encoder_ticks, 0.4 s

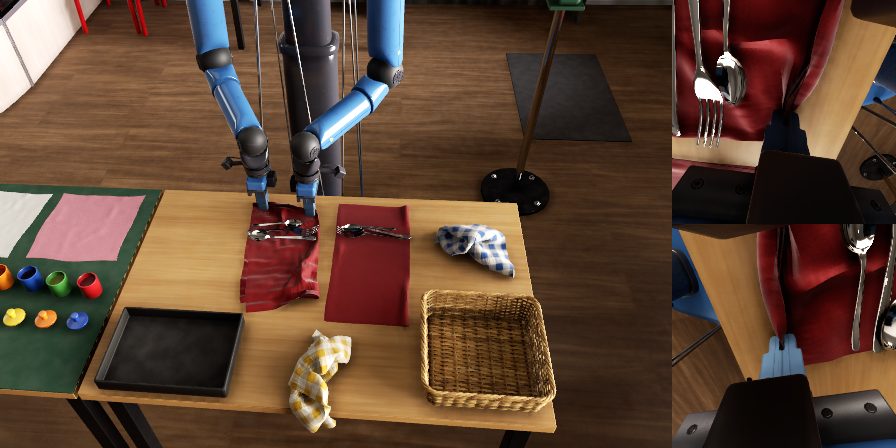R joints -30 -16 99 0 -83 -60, 291 -94 14, 0 0 -100, 100 0 0, 3. L joints -37 -10 94 0 -84 -53, 306 41 13, 0 -1 -100, -100 0 0, 4. Torso joints 786. Base. Camera 1457 268 1156, -69 -9 -72, -10 99 -3
1711,1862,3179,2052,1103,1360,3,1623,1934,3117,2050,1096,1446,4,786,0,0,2048

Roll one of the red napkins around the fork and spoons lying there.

1714,1863,3218,2050,1060,1358,3,1629,1933,3152,2052,1058,1439,4,786,0,0,2048
